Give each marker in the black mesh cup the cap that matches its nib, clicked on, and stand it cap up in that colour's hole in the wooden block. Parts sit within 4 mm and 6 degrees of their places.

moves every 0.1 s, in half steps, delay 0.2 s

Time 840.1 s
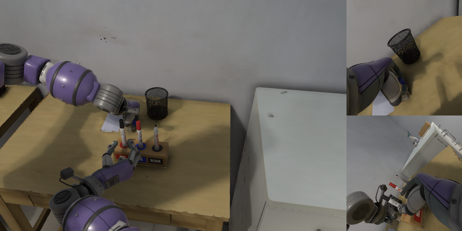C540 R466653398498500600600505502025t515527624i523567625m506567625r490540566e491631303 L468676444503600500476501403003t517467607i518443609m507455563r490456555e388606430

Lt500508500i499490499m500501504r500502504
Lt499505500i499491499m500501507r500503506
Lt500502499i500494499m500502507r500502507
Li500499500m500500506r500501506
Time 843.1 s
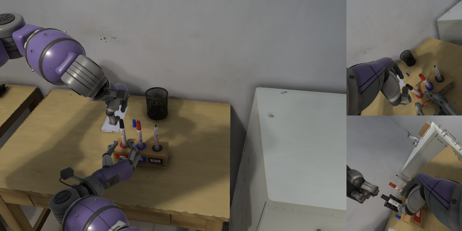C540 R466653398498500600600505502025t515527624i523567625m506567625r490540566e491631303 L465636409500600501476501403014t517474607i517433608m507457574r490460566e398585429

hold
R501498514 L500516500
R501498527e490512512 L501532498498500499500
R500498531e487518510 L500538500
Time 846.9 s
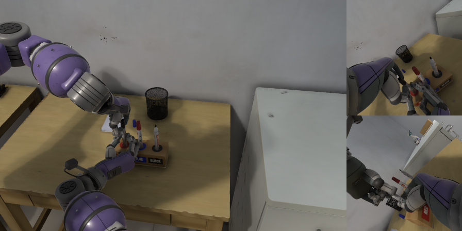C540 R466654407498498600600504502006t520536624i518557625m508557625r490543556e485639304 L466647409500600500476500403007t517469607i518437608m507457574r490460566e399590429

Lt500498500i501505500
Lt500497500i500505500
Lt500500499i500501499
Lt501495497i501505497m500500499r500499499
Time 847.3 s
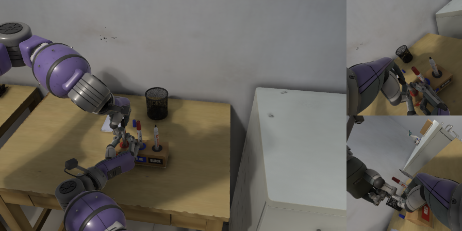C540 R466654407498498600600504502006t520536624i518557625m508557625r490543556e485639304 L466647409500600500476500403003t517468606i519443608m507457574r490460566e399590429

Lt501490495i502509494m500500497r500500497
L500494503t501494497i501506497
L502486501i501506496m500500497r500500497
L502482501t500493496i501508495m500500497r500500497
L502480501t500491495i502509494m500500497
L502486501t500490494i502510494m500500497r500500497
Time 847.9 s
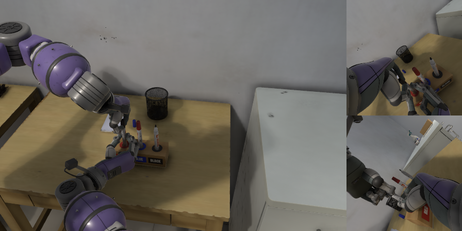C540 R466654407498498600600504502006t520536624i518557625m508557625r490543556e485639304 L466646409500600500476500403002t518467606i518443608m507457571r490460562e399590429

Lt501488493i503511493m500500497
Lt501487492i503513491m500500497r500499497
Lm500500497
Lt501484491i497514491m500500497r500499498
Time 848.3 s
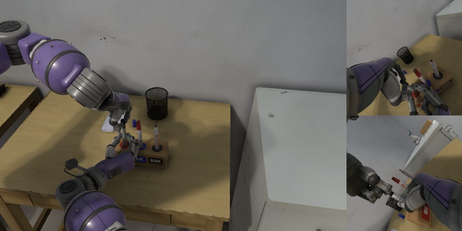C540 R466654407498498600600504502006t520536624i518557625m508557625r490543556e485639304 L466644409499600500476500403001t518466606i524444608m507457567r490460559e399589429

Lt504484491m500499498r500499498
Lm500499498
Lt504483490m500499499r500499499
L499498502t503487493i501512493
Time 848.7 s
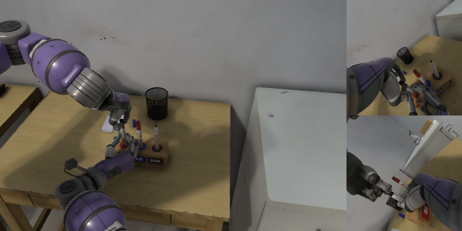C540 R466654407498498600600504502006t520535624i518556625m508557625r490543556e485639304 L466644409500600501476501403001t516466607i520444609m507456564r490458556e399589429

Lt501495498i500504498
L500500503t499501500i499499500m500501501r500501501
Lt498502500i498498500
L502502501t499503500i499497500
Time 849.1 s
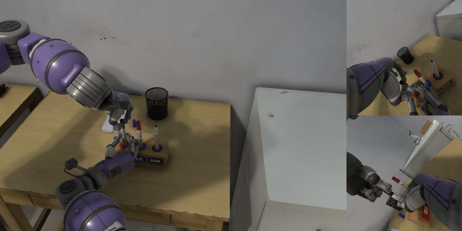C540 R466654407498498600600504502006t520535624i518556625m508557625r490543556e485639304 L466644409500600501476501403001t517466608i521444609m507455563r490458556e399589429

L502508501t500502499i500497500
L500514500t500506500i499493499m500500502r500500501
L499516502t501507500i499491499m500500505r500501505
L499514502t501503499i498493499m500500506r500501505
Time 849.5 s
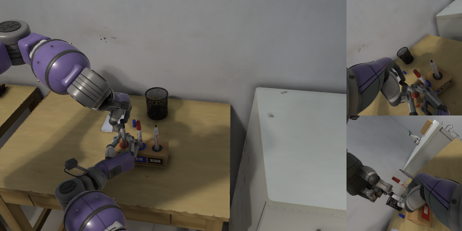C540 R466654407498498600600504502006t520535624i518556625m508557625r490543556e485639304 L466645409500600501476501403007t516470607i519440609m507456564r490459557e399590429

L500510503m500500506r500501506
L502506501m500500506r500500505
Lm499500505
Lm499499504
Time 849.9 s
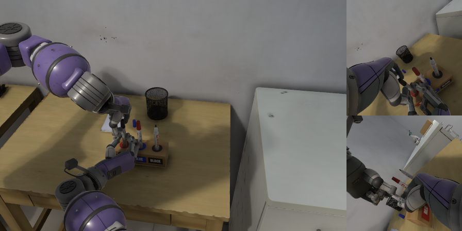C540 R466654407498498600600504502006t520536624i518556625m508557625r490543556e485639304 L466647409500600500476500403014t517474607i518433608m507457571r490460564e399591429

Lm499499504r500500501
Lm500500502
Lm501500500
Lm500500498
Lt501497500i500503500m500500498
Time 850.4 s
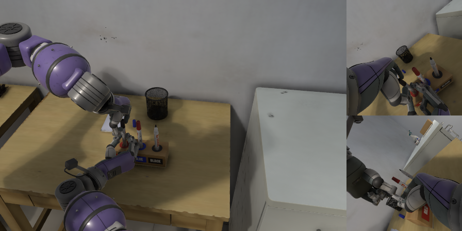C540 R466654407498498600600504502006t520536624i518556625m508557625r490543556e485639304 L466647409500600500476500403014t517473606i517433608m506456575r490460566e399591429

L500504500t501495500i501505500
L498504499497500500500i500505500
Lt500497500i500505500
L500502503i500505500
Lt500498500i501505500
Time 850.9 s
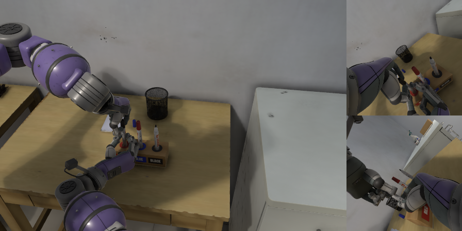C540 R466654407498498600600504502006t520536624i518556625m508557625r490543556e485639304 L466647409500600499476499403007t518469607i518437608m506456574r490460566e399591429

Lt500498500i501505500
Lt500501500i501505500
Lt500498498i500503498
Lt501491495i501508494m500500498r500500498
Lt502485492i503512491m500500497r500500497
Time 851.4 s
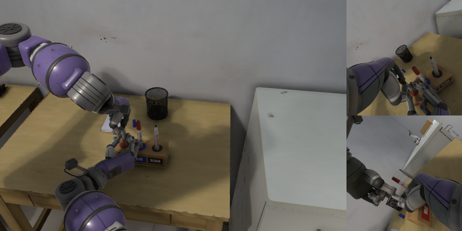C540 R466654407498498600600504502006t520536624i518556625m508557625r490543556e485639304 L466647409500600499476499403004t517468607i519443609m506457574r490460566e399591429

L500494500t502485492i503514491m500500497
L500486500t501484492i503515491m500500497r500500497e501486498
L502482501m500500497r500500497
L502478501i503516490m500500497
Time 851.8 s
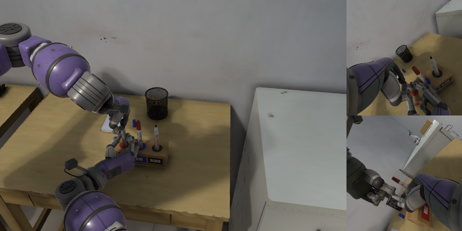C540 R466654407498498600600504502006t520535624i518556625m508557625r490543556e485639304 L465647409499600499476499403001t518466606i519443608m506456571r490460563e399590429

Lt501485490i503516489m500500497r500500497
L500494500t503484491i503517489m500500497
L502502501t504485492m500500497r500499497
hold
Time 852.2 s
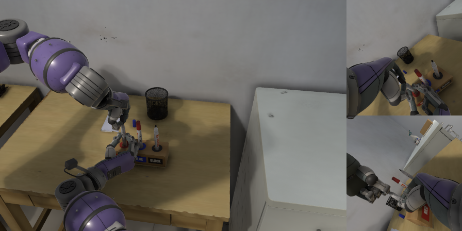C540 R466654407498498600600504502006t520536624i518556625m508557625r490543556e485639304 L465643409500600500476500403000t516464605i519444608m506456567r490460560e398588429

Lm500500497r500499498
hold
hold
L502490501t502488495i503514492m500499499r500499499
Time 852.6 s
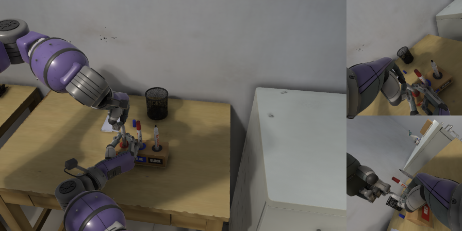C540 R466654407498498600600504502006t520536624i518556625m508557625r490543556e485639304 L465643409500600499476499403000t517465605i519444608m506456564r490459557e398588429

L502478501t502490496i503512493
L502470501t502492497i502510494r499498499
L500470503t502492497i502509495
L500482503t502493497
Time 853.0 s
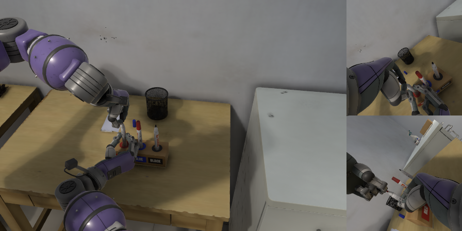C540 R466654407498498600600504502006t520536624i518556625m508557625r490543556e485639304 L466640409500600499476499403001t517465606i518444608m506455562r490458556e398587429

Lt501493497i502508496
Lt501494497
Li501507496
hold
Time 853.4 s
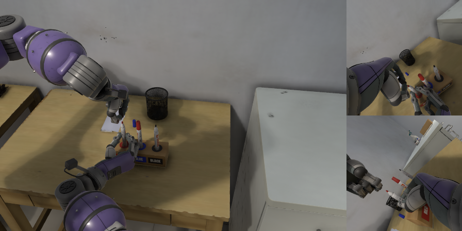C540 R466654407498498600600504502006t520536624i518556625m508557625r490543556e485639304 L465637409500600499476499403001t518466607i519444609m506455562r489456555e398586429

Lt501494498
R498516499t500530486i502483493m497486493 L504500501
R498508499t500511497i501495498m499495498 L520500499501500498500
R498500499t500499500i499500500m501500500e498506490 L538500496
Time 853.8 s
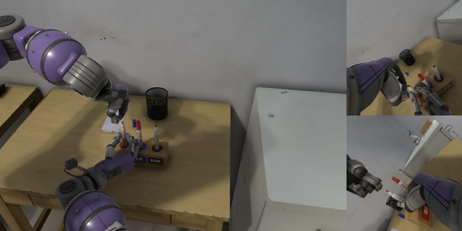C540 R466654407498498600600504502006t520535624i518556625m508557625r490543556e485639304 L466637409500600499476499403002t517466607i519444608m506455562r489456555e398586429

R500496500t499499500i498501500m501501500e497508492 L560502491501500496500i501506497
Rt500499500i498502500m500502500 L576502489500500494500
Rt500499499i498503499m500502499 L581500488501500493500e563498470
Rt499496500i499506500m500505500r500499501 L576500489e559498469
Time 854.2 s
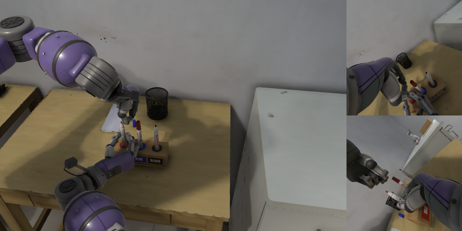C540 R466654407498500600600505502011t520532625i520558626m508559625r490543556e485640303 L477637408502600500476500403002t517466607i519444608m506455562r489456555e407586425

Rt497493499i501508500m500507500r500499505 L553506493501500496500e541504477
R501500496t496494500i503507500m499506500r500497506 L534512495e526508485
R500500476t497497500m499503500r500498506e504510474 L513510498e510504495
R507500456t498500500r500499505 L503504500501500498500
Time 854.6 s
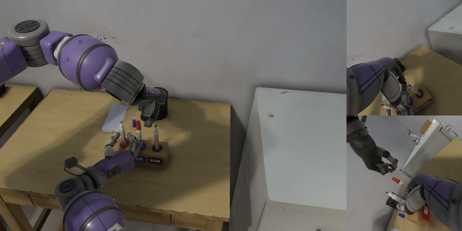C540 R466654407498500600600505502022t518528624i520564625m508565625r490542559e485640303 L489638406505600500476501403002t517466607i519444609m506455562r489456555e416586421

R530500449i502501500r500500504 L500500500
R555498458t499501500
R559496477 L500500500
R548498491e522478477
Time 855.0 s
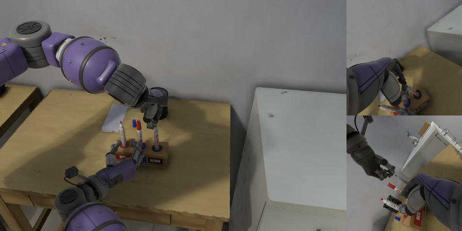C540 R472653398498500600600505502025t515527624i523567625m507567625r490540565e489640292 L490639406505600501476502403002t517466607i519444609m506455562r489456555e417586420

R527498499
hold
hold
hold
